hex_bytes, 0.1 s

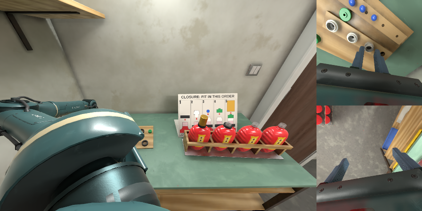R 455 246 -142, 0 100 0, -56 0 83, 110. L -390 523 502, 0 100 0, -92 0 -38, 25. Base. Head 56 32. Camera 589, 0 54 84, 100 0 0

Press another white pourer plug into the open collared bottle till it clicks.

8008008008008008000007FF80182C800800800C68800800800800800
